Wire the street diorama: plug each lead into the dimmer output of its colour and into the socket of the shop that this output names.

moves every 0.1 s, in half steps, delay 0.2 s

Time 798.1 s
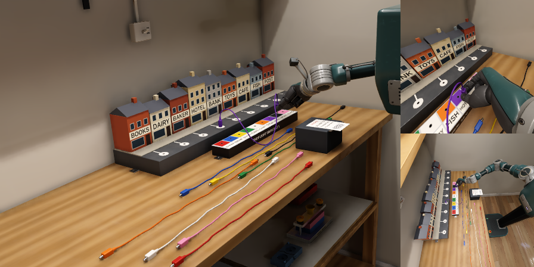C518 R564611658432571518524499597000t516538625i516560626m507545562r490543556l478542551e671565605

R471512506495500506500
R465514507495500506500
R471514506496500505500
R484512501498500503500
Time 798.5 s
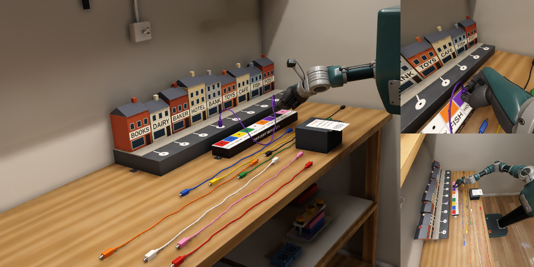C518 R560613659430569516524502597000t516538625i516559626m507545562r490543556l478542551e668567605

R496512499
R500512497
R500512497
hold
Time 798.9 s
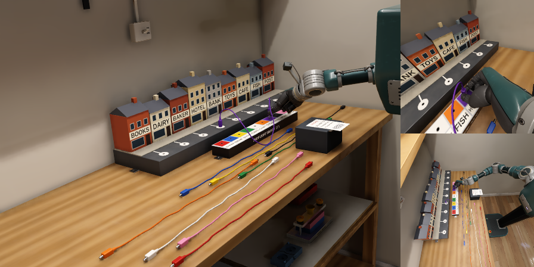C518 R557616660428568515524504597000t516538625i516559626m507545562r490543556l478542551e665570604

hold
Rt502517493i504480492
Rt501514495i503483494
hold
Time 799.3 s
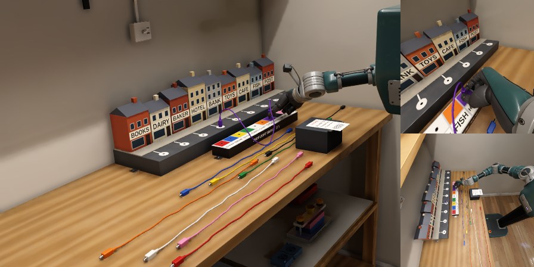C518 R557617660428568515524504597000t516538625i516559626m507545562r490543556l478542551e664571604

Ri501484494
Rt501516494i502482493
Rt502519493i503479492
R500502497t503523490i505475489
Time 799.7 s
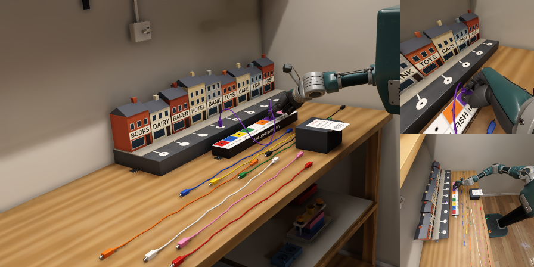C518 R557617660428568515524504597000t516538624i516559626m507545562r490543556l478542551e664571604

R499506494502500497500t503526488i505472487
R497512493505500494500t503529486i506470485
R497516493t503530486i506468484
R497518493t503529486
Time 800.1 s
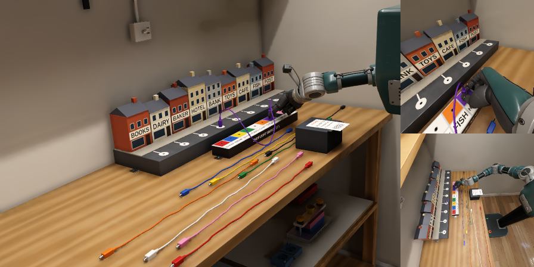C518 R557617660429569516524502597000t516539624i516559626m507545562r490543556l478542551e664571604

hold
hold
hold
hold
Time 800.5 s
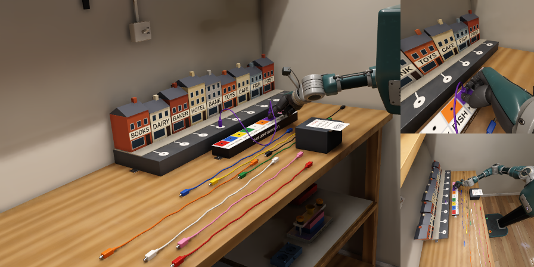C518 R557619660430569517524500597000t516539624i517559626m507545562r490543556l478542551e663573604

R499508494
R501508496
R501504496
R501500496
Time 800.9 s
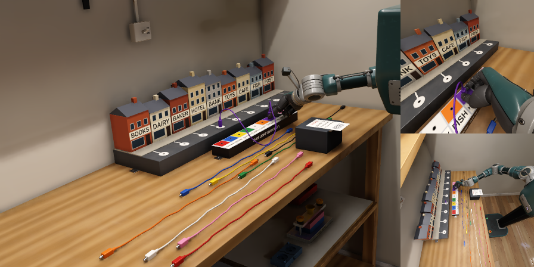C518 R557619660430570517524500597000t516539624i517559626m507545562r490543556l478542551e663573604

R501498496
R501494496
hold
hold
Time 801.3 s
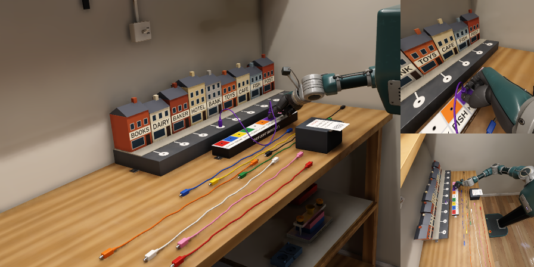C518 R557619660430570516524501597000t516539624i517559626m507545562r490543556l478542551e663572604

hold
R501498496
R501500496t503522491i504475489
Rt501508497i501491497
Rt500499500i500501500
Rt500499500i501501500
R501500498t500498500i500501500
Rt500498500i500501500e498494503
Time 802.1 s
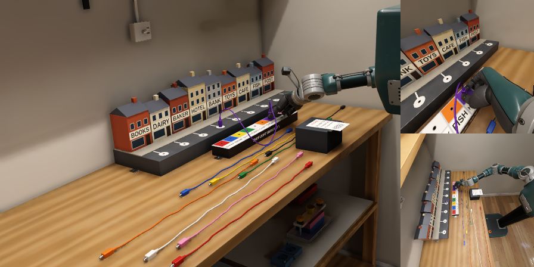C518 R557619660430570516524501597000t516538624i516561626m507545562r490543556l478542551e664572604

Rt500494500i500504499m500500502r500499502l500499501
R500498497t500490500i499508499l501497503
Ri499505499m500499507r500499505l500499503
Rm500498508l501499505
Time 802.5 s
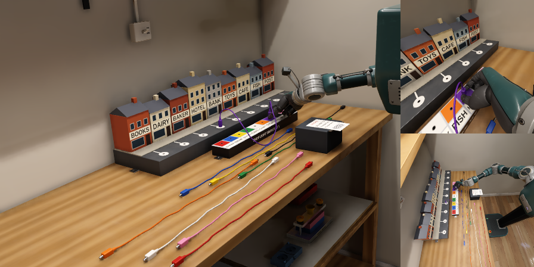C518 R557619660430570516524501597005t515535624i516563626m507545563r490542556l478542551e663572604

R502494497t500499500i500498500m500499508r500499507l500499504
R515478493501498498500i500498500l500499502
R527462490504496495500r500499503l500500502
R527460490508488489500m500500501r500500502
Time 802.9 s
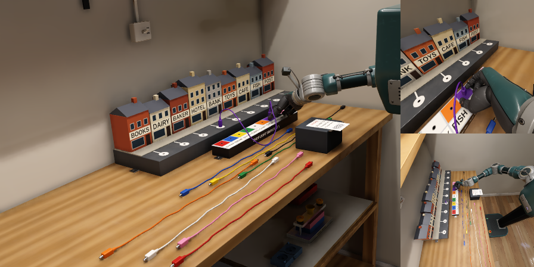C518 R557619660430570516524501597014t515526624i515568625m507543571r490541562l479540556e664571604

R514470491511480481500
R504476491514476478500l500500501
R501480488515474476500
R503482485516472475500
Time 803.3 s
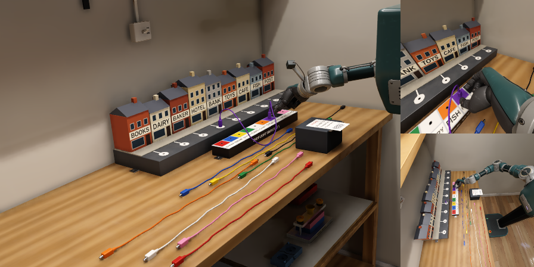C518 R562612658435574514516495599013t515527624i515567625m507543573r490540566l478540558e669565605

R503482485516472475500l501500501
R504486481516474475500
R505488479516474475500
R506490477516472475500
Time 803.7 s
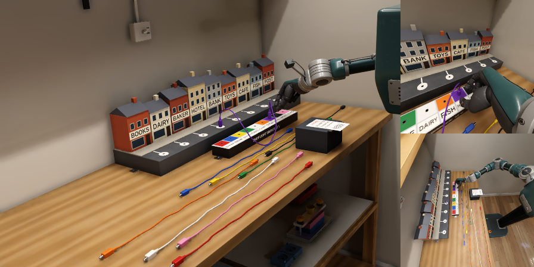C518 R563609656447584511495483598013t515527624i515567625m507543574r490540566l478540559e670560607

R508490476516472475500
R507494473516474475500
R507496473516474475500
R509498474513474475500
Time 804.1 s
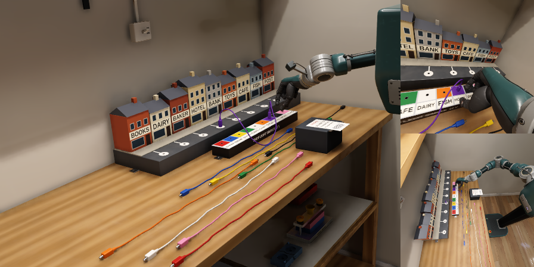C518 R564607652461591512472475593013t515527624i515567625m507543574r490540566l479540559e672556607

R509498474513472475500
R509500474516472475500
R507502473516472475500
R507502473516474475500
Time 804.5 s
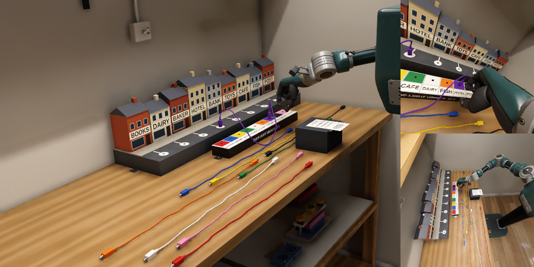C518 R567607647475596516450473583013t515527624i515567625m507543574r490540566l479540559e673554608

R509504474516474475500
R508506476515474476500
R506508477515474476500e499486504
R505510479516472475500e496488505
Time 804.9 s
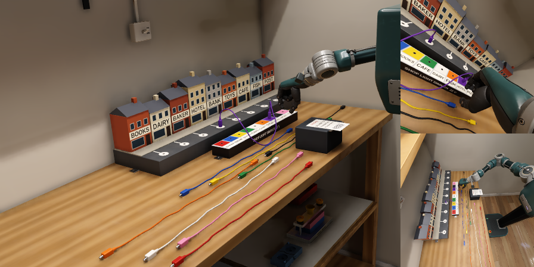C518 R569608643490597524431476568013t515527624i515567625m507543574r490540566l479540559e673552608

R506510482516472475500e496498502
R505514484514474473500e493502503
R505514486516474475500
R503512490515474476500
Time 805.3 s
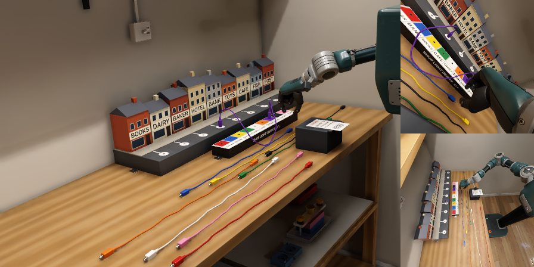C518 R570610639501594533415483551013t515527624i515567625m507543574r490540566l479540559e672551609

R503512492514476478500
R501510496510482483500
R501508496507486487500
R501504498505492494500
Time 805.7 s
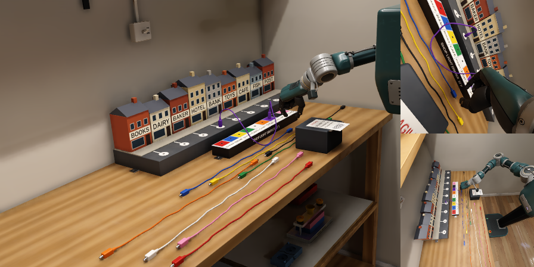C518 R571613638511589544406495533013t515527624i515567625m507543574r490540566l479540559e670551609

R501500498
hold
hold
hold
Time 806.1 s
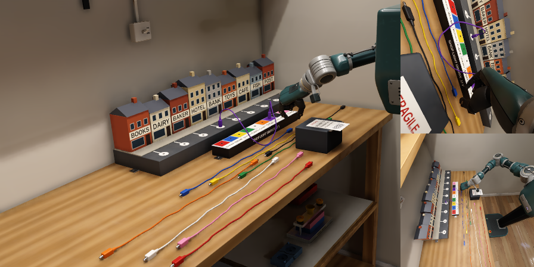C518 R572614638513587548404500527013t515527624i515567625m507543574r490540566l479540559e670551610

R496516505
R493532513500502500500
R493542517
R495540516
R499534512
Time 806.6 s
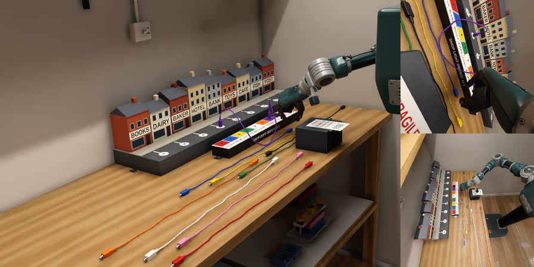C518 R571617639513587548404500527013t515527624i515567625m507543574r490540566l479540559e668553610

R501528508
R501524506
R501522506
R500514503
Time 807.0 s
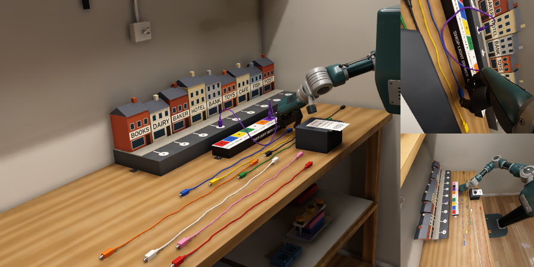C518 R570625643514587548404500527013t515527624i515567625m507543574r490540566l479540559e666556609

R501504498
Rt500501500
hold
hold
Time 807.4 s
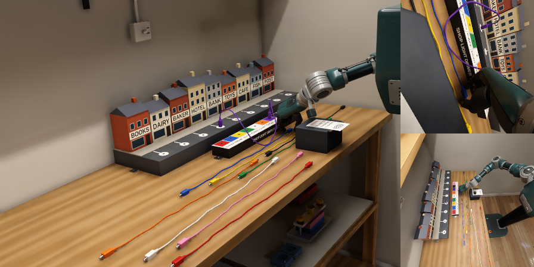C518 R570628644513587548404500527013t514527624i515566625m507543574r490540566l479540559e666557609

Rt501505500i500496500
R501500498
Rt501505500i500495500
Rt501504500i501494500
Rt501504500i501495500
Rt501504499i501495499
